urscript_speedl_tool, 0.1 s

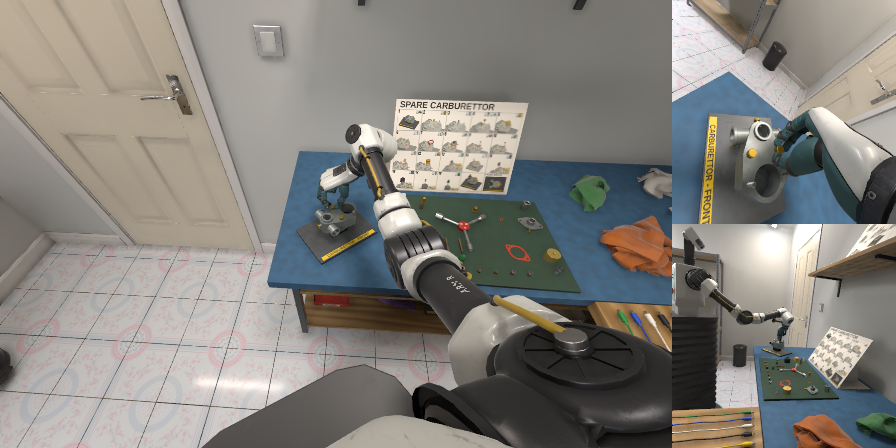R -7 588 574, -5 100 1, -100 -5 -1, 8, tips 16 35 125, 24 57 126, 6 57 126, -10 40 66, -21 39 60. Base. Head -26 49. Camera 694, 0 76 65, 100 0 0

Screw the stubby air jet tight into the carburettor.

speedl(in_tool([0.002, 0.003, -0.007, 0.00, 0.02, -0.32]), a=5)
rq_move(255)
set_thumb([0.001, 0.074, -0.020])
set_index([-0.007, -0.034, -0.016])
set_middle([0.000, 0.022, -0.008])
set_ring([0.000, 0.000, 0.000])
set_little([0.000, 0.000, 0.000])
set_base([0.000, 0.000, 0.00])
set_head([0.00, 0.00])
